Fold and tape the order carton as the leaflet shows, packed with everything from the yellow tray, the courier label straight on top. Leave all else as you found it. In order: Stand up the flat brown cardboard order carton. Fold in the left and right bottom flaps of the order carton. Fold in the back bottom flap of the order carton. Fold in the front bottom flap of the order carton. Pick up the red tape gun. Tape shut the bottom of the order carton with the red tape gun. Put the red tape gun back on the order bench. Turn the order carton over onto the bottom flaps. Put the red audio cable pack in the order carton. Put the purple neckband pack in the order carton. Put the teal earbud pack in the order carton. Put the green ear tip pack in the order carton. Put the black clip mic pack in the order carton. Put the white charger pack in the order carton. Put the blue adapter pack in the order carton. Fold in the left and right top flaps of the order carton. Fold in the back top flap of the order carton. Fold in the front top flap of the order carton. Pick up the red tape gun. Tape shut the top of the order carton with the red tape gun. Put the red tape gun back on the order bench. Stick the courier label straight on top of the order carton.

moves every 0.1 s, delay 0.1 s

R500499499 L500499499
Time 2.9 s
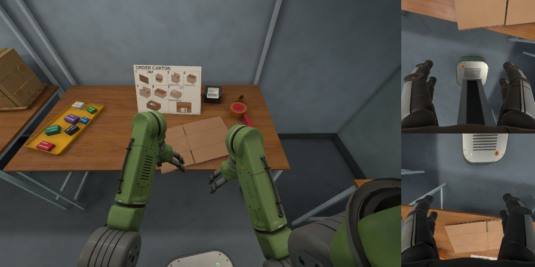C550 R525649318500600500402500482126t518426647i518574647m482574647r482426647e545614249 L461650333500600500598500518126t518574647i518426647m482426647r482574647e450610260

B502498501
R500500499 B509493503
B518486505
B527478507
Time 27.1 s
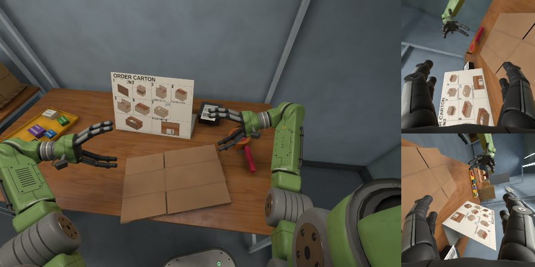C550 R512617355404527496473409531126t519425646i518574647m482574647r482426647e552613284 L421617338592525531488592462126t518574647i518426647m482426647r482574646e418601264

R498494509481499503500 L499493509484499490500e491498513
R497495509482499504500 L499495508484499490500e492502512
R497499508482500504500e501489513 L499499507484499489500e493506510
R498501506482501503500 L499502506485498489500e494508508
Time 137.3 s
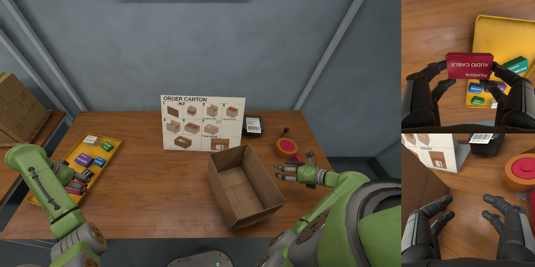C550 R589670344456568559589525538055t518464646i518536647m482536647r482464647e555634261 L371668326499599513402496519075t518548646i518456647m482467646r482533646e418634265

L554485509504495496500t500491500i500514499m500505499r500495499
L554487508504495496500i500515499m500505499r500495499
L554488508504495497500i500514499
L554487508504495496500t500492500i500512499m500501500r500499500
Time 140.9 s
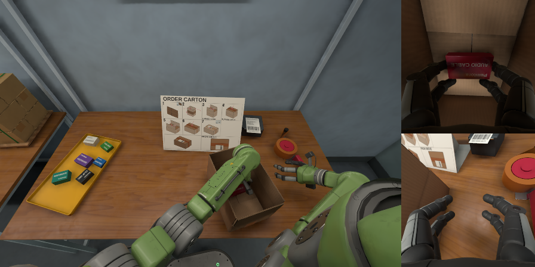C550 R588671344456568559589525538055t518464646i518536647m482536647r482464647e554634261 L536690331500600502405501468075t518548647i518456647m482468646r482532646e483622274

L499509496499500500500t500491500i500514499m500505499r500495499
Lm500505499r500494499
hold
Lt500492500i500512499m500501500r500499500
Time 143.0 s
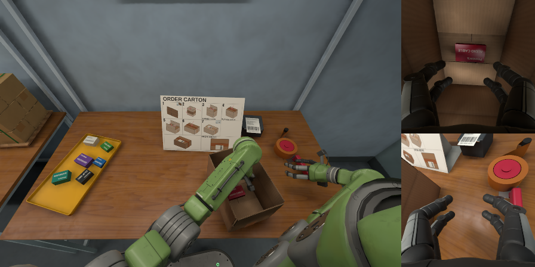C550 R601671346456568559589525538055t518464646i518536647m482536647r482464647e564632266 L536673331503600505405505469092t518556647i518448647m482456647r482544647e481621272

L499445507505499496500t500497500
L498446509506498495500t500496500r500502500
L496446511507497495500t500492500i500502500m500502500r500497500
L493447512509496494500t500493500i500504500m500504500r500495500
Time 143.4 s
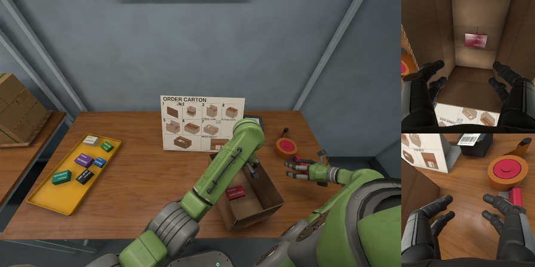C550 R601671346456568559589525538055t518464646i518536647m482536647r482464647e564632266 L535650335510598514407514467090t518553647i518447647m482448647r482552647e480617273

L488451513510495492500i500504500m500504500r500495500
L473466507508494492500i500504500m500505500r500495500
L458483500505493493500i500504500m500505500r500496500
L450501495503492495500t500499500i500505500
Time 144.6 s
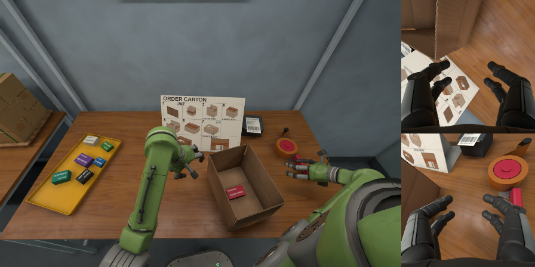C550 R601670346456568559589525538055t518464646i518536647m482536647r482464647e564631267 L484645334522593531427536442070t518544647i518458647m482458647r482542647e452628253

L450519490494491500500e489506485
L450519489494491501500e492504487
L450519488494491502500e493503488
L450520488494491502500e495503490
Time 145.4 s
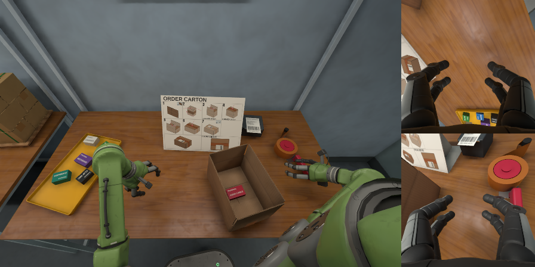C550 R601670346456568559589525538055t518464646i518536647m482536647r482464647e565631267 L441662324513597519444523420072t518544647i518456647m482456647r482543647e445631243

L450515483494492503500e496502499
L450513483495491503500e495502500
Re500499500 L450511482495491503500e494503503
L450509480496491503500
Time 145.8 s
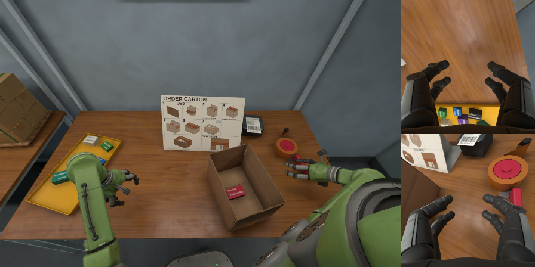C550 R601670346456568559589525538055t518464646i518536647m482536647r482464647e565631267 L419668317508599512455515412072t518544647i518456647m482456647r482543647e443632243

Re500503500 L450508479496490503500e496501501
L450507479496490503500
L450505479496490503500
L449505478497490503500
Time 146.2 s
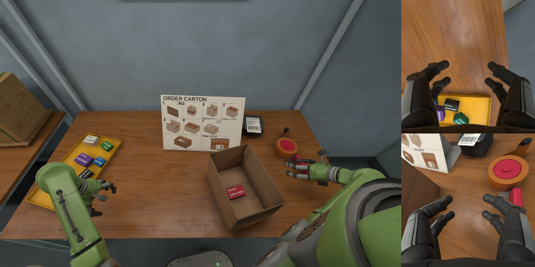C550 R601670346456568559589525538055t518464646i518536647m482536647r482464647e565631267 L398672308504600507468508406072t518544647i518456647m482456647r482543647e440632244

L450505478497491502500
L450505478497490502500
L450505478497490502500
L450504478498490502500
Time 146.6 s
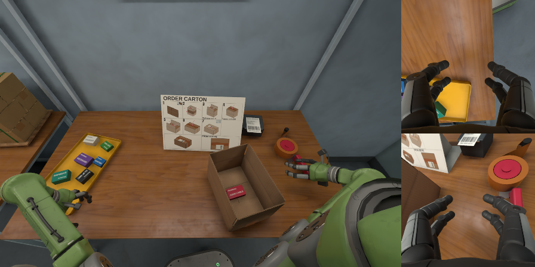C550 R601670346456568559589525538055t518464646i518536647m482536647r482464647e565631267 L376675299502600503482504402072t518544647i518456647m482456647r482543647e432632248

L451503478498490502500
L460502482498492502500
L471501487499494502500
L484500493
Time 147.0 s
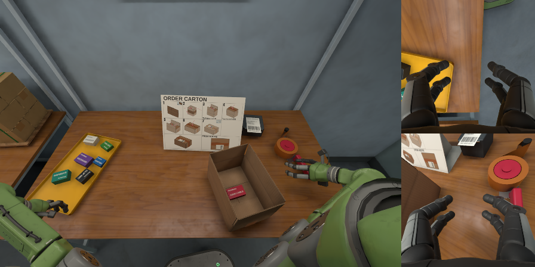C550 R601670346456568559589525538055t518464646i518536647m482536647r482464647e565631267 L358676290501600501495501400072t518544647i518456647m482456647r482543647e422630250

hold
L500499500
hold
hold
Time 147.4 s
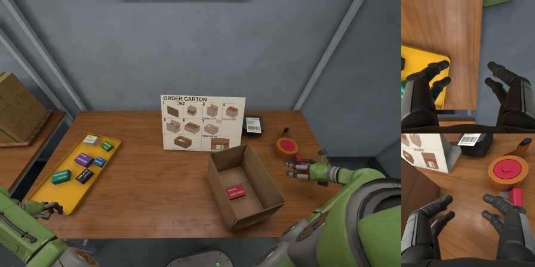C550 R601670346456568559589525538055t518464646i518536647m482536647r482464647e565631267 L355676289500600501497501400072t518544647i518456647m482456647r482543647e420630251

hold
hold
L501500500
hold
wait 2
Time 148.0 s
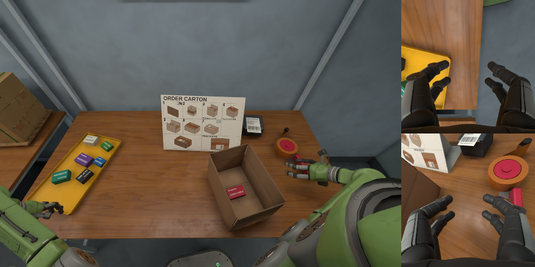C550 R601670346456568559589525538055t518464646i518536647m482536647r482464647e565631267 L355676289499600501496501400072t518544647i518456647m482456647r482543647e420630251

B501503496
B505511485
B512523469
B518535454
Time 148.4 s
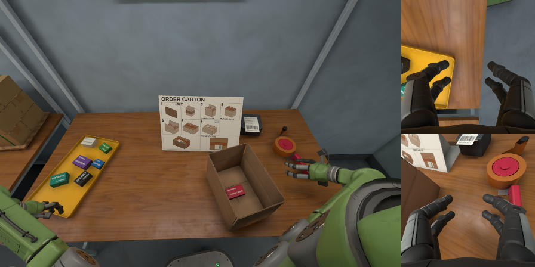C550 R600670346455567559589525538055t518464646i518536647m482536647r482464647e564631268 L354676290499600501496501400072t518544647i518456647m482456647r482543647e419630250

L495504501499500499500 B523544443
L495504501 B526549435
B528552431
B528552430
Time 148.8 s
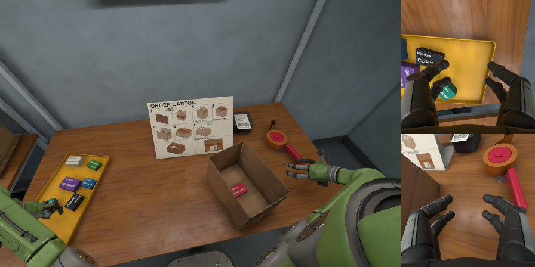C550 R601669346456568559589525538055t518464646i518536647m482536647r482464647e567631268 L355677290500600500496500400072t518544647i518456647m482456647r482543647e423630249

B526548434
B523541443
B518533455
B511522470
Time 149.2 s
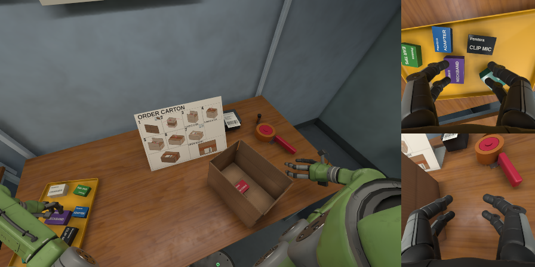C550 R602669346456568559589525538055t518464646i518536647m482536647r482464647e568631267 L356677289500600500496500400072t518544647i518456647m482456647r482543647e423630249

B505510486
hold
hold
hold
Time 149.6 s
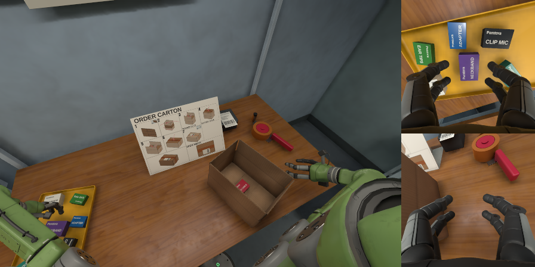C550 R602670346456568559589525538055t518464646i518536647m482536647r482464647e566631266 L356677289500600500496500400072t518544647i518456647m482456647r482543647e421630251

hold
hold
hold
hold
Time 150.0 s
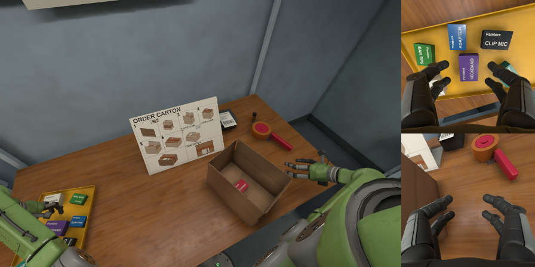C550 R601670346456568559589525538055t518464646i518536647m482536647r482464647e565631267 L355677289500600500496500400072t518544647i518456647m482456647r482543647e420630251

hold
hold
Re500494500 L493517498500498500500e496499501
L485535498500496500500
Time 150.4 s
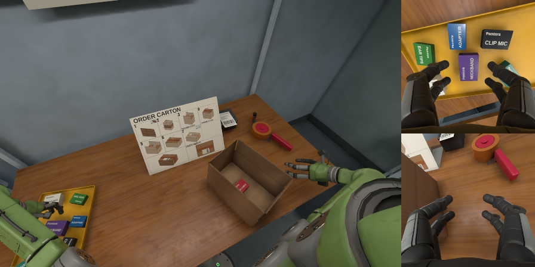C550 R601670346456568559589525538055t518464646i518536647m482536647r482464647e565631267 L354677290499600500497500400072t518544647i518456647m482456647r482543647e420630251

L487538498501496500500
L495531498
L499517498
L501505499
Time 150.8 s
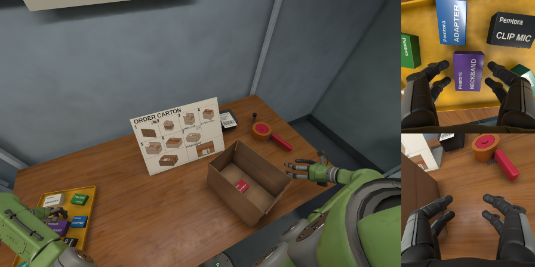C550 R601671346456568559589525538055t518464646i518536647m482536647r482464647e565630267 L351693289501600500501500400072t518544647i518456647m482456647r482543647e418633251

hold
Lt500497500i500503500m500503500r500497500
Lt500492500i500508500m500508500r500492500
Lt500488500i500512500m500512500r500488500
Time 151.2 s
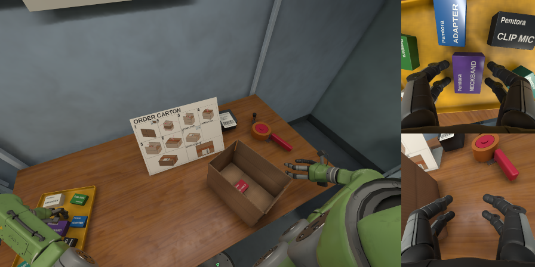C550 R601671346456568559589525538055t518464646i518536647m482536647r482464647e565630267 L351693289500600501501501400068t518542647i518458647m482458647r482542647e418633251

Lt500488500i500512500m500512500r500488500
Lt500498500i500503500m500503500r500497500
Lt500496499i500507499m500507499r500493499
L500498499t500494499i500510498m500510498r500490498
L500490499t500493499
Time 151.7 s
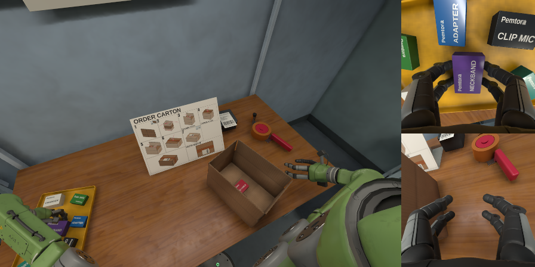C550 R601671346456568559589525538055t518464646i518536647m482536647r482464647e565630267 L351693289500600501501501400050t518533647i518467647m482467647r482533647e418633251

L500479499
L500467499
L500461499
L500473499
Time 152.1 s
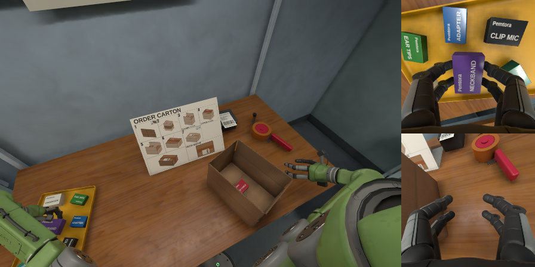C550 R601671346456568559589525538055t518464646i518536647m482536647r482464647e565630267 L351683289499600501501501400048t518532647i518468647m482468647r482532647e418631251

L501490499
hold
hold
L519495510502502499500
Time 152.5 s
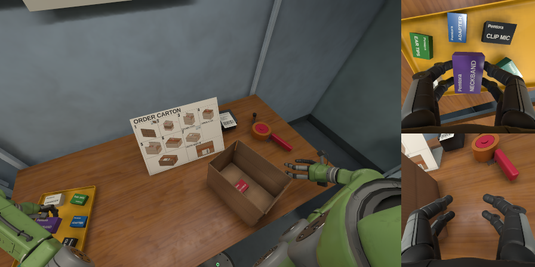C550 R601671346456568559589525538055t518464646i518536647m482536647r482464647e565630267 L351678289500600501501501400048t518532647i518468647m482468647r482532647e417629251

L539491521504504499500
L548489525505505499500e527504495
L549489526505504498500e524503495
L547486526506504498500e521501495
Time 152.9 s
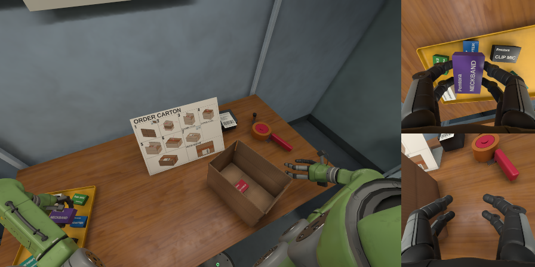C550 R601671346456568559589525538055t518464646i518536647m482536647r482464647e565630267 L367675298501600506496506400048t518532647i518468647m482468647r482532647e425630250

L544484526506504498500
L543482527506504498500
L544481527506505498500
L546482526506505499500
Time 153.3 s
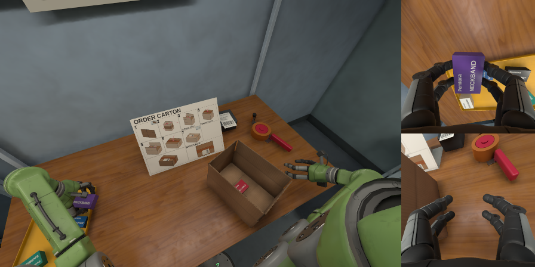C550 R601671346456568559589525538055t518464646i518536647m482536647r482464647e565631267 L386668310503599514490514402048t518532647i518468647m482468647r482532647e434630248

L548484525506505499500
L548486524505506499500
L548486522505507499500
L549485521505507499500e508500497
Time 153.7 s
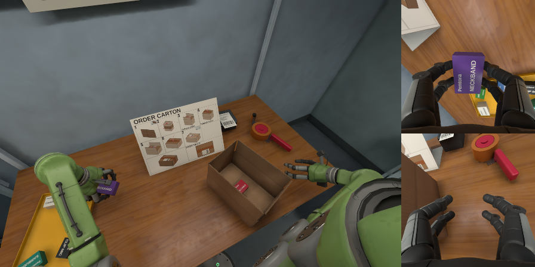C550 R601671346456568559589525538055t518464646i518536647m482536647r482464647e565630267 L406662321504598521482522404048t518532647i518468647m482468647r482532647e439628246

L549484519505507499500e507500499
L550484517505508499500e507499499
L551484516505508500500e506498500
L552485514505508500500e506499501
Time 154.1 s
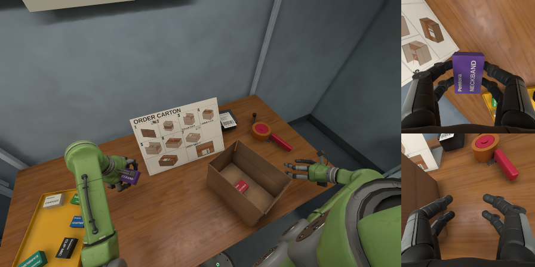C550 R601671346456568559589525538055t518464646i518536647m482536647r482464647e565630267 L428655329507596527472528408048t518532647i518468647m482468647r482532647e443628245

L552486512505508499500e506499502
L552486510505507499500e506499503
L552485509505507500500e507498505
L552484507505508500500e508497507
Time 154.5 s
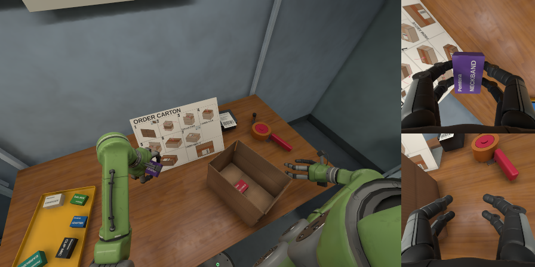C550 R601671346456568559589525538055t518464646i518536647m482536647r482464647e565630267 L450649335509594533462534414048t518532647i518468647m482468647r482532647e445627246

L552483506504508500500e509496510
L551483506504508500500e510495513
L552482505503508500500e513495515
L552484503503508500500
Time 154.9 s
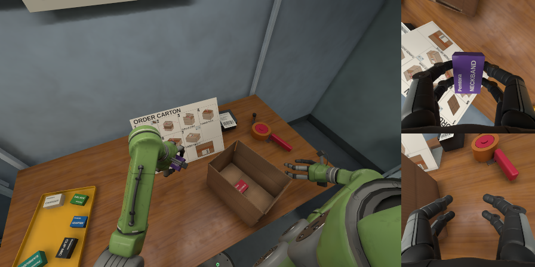C550 R601671346456568559589525538055t518464646i518536647m482536647r482464647e564630267 L473642338512592537452538421048t518532647i518468647m482468647r482532647e449626251

L552485503502508501500
L553488502501507502500
L553491502499506502500
L554496501497506503500
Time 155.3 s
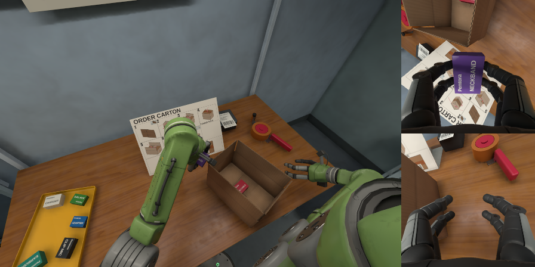C550 R601671346456568559589525538055t518464646i518536647m482536647r482464647e564630267 L497637340513592537442538427048t518532647i518468647m482468647r482532647e457622258

L554501501496506504500
L554505500494505504500e533485521
L552510500493505504500e534485521
Re501499500 L546522499493504504500e530491517
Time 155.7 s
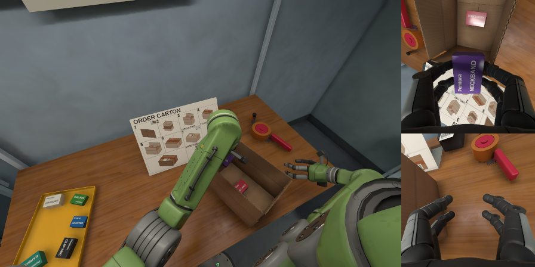C550 R601671346456568559589525538055t518464646i518536647m482536647r482464647e564630266 L520638340509595529435528430048t518532647i518468647m482468647r482532647e470614267

L537534497493503503500
L526544493493502502500
L517549491493502502500
L513552490492502502500
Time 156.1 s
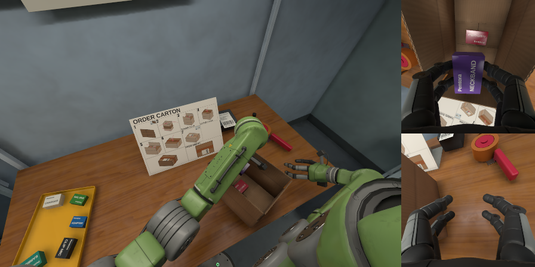C550 R600671346456568559589525538055t518464646i518536647m482536647r482464647e564630266 L535653338505598518430516430048t518532647i518468647m482468647r482532647e480612272

L513553489492502502500
L512553488493501502500
L511551487493501501500
L507542488494501501500
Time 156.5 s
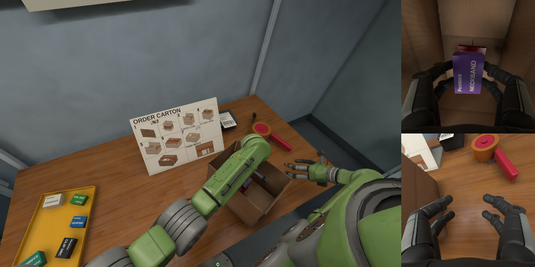C550 R601671346456568559589525538055t518464646i518536647m482536647r482464647e564630266 L542679332500600504428503431048t518532647i518468647m482468647r482532647e487615275

L503530491496500500500
L500516495
L498505498
L498500499500500500500
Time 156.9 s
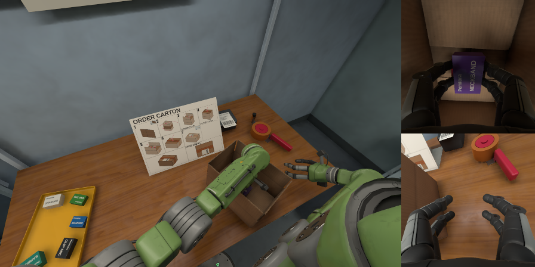C550 R600671346456568559589525538055t518464646i518536647m482536647r482464647e564630266 L543687330500600501428500431048t518532647i518468647m482468647r482532647e488615276

hold
hold
hold
hold
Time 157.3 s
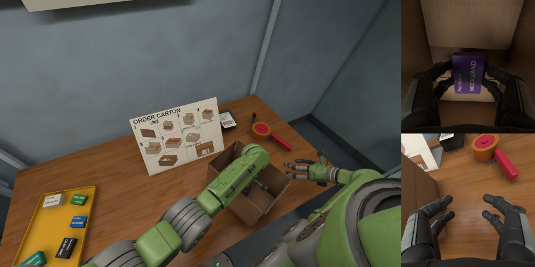C550 R601671346456568559589525538055t518464646i518536647m482536647r482464647e564630266 L543687330500600500428500431048t518532647i518468647m482468647r482532647e488615276

L498499499
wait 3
Lt500497499i500504499m500504499r500496499
Lt500501500i500501500m500501500r500499500
L499494499i500499500m500499500r500501500
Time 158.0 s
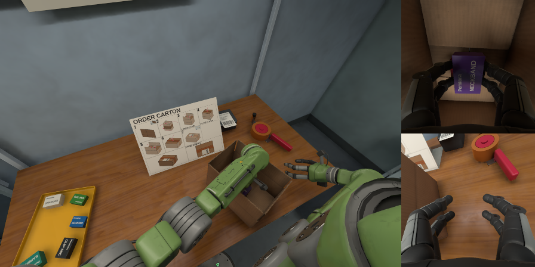C550 R601671346456568559589525538055t518464646i518536647m482536647r482464647e564630266 L543687330500600500428500431049t518532647i518467647m482468647r482532647e488615276

L498486500t500501500i500498500m500498500r500502500
L494471505504498499500t500502500i500498500m500498500r500502500
L489457511508496498500t500503500i500497500m500497500r500503500
L486449513510496498500t500506500i500495500m500495500r500505500e489500493
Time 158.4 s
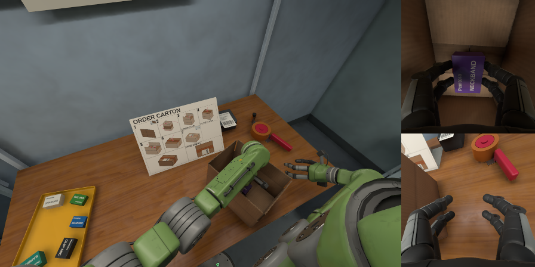C550 R600671346456568559589525538055t518464646i518536647m482536647r482464647e564630266 L542681331500600503429502430053t518534647i518465647m482465647r482534647e486615275

L485448512510496498500e491498495
Re501501501 L486448511510496498500t500503500e493494496
L486447511509496498500e495491498
L482450509509496499500
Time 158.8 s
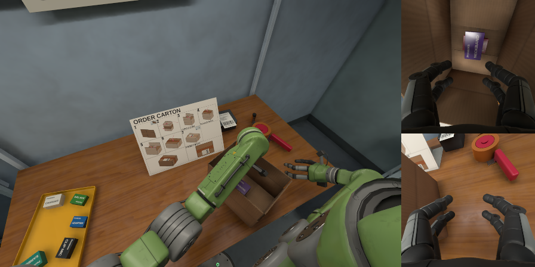C550 R601671346456568559589525538055t518464646i518536647m482536647r482464647e564631266 L537659338504598518433516427063t518540647i518461647m482461647r482539647e482615272

L476453507509495498500
L464464502508493497500
L454475499507490496500t500502500i500497500m500497500r500503500
L447485498506489496500t500503500i500496500m500496500r500504500
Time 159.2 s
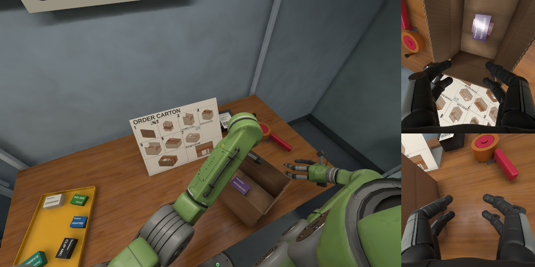C550 R600672346456568559589525538055t518464646i518536647m482536647r482464647e564631266 L526640341506595531440528425063t518540647i518461647m482461647r482539647e476613269

L445493498505489497500i500497500
L445502497503488497500
L446509496501487498500e475514483
L448516496498487499500e479513485
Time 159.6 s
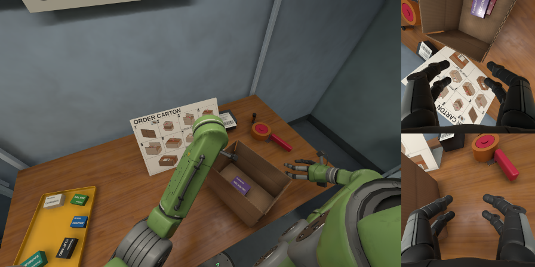C550 R601672346456568559589525538055t518464646i518536647m482536647r482464647e564631267 L504636341506592539455537419069t518542647i518458647m482457647r482542647e463618261

L449521495496487500500e482510487
Re500499500 L451525494495488501500e484509488
L452526494494488501500e486507488
L452526493493487501500e487506489
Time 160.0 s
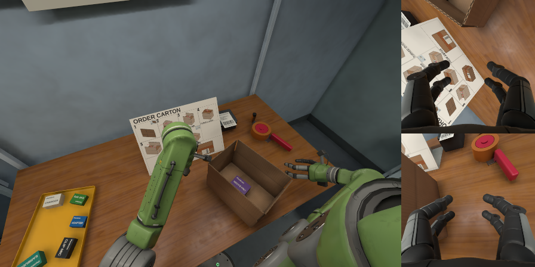C550 R601671346456568559589525538055t518464646i518536647m482536647r482464647e564630267 L482644339500594535471534410069t518543647i518457647m482457647r482543647e455623255

L452525492494487501500e489505490
L452524491494488501500e490506491
L451522490494488501500e491505493
L450518489494488501500e492503494
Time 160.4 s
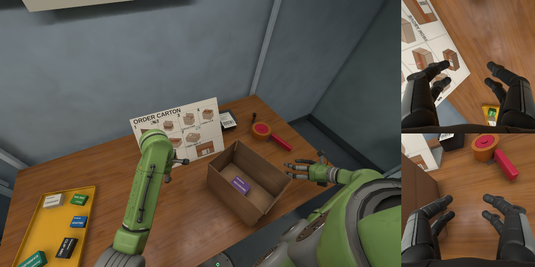C550 R601671346456568559589525538055t518464646i518536647m482536647r482464647e564630267 L461655336494596526489525404069t518543647i518457647m482457647r482543647e449625251

L448515488494488501500e492502495
L448512487495488500500e492501496
L448510485495489500500e492501497
L448509482495489500500e493501497
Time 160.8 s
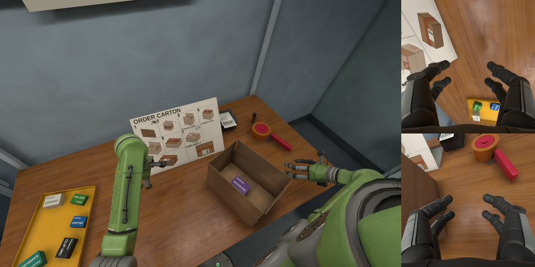C550 R601671346456568559589525538055t518464646i518536647m482536647r482464647e565630267 L439663331491598516506516402069t518543647i518457647m482457647r482543647e446626248

L449509480496489499500e493501497
L450510478496490499500e493502496
L451511476496490499500e493503496
L453510474496490499500e493503496
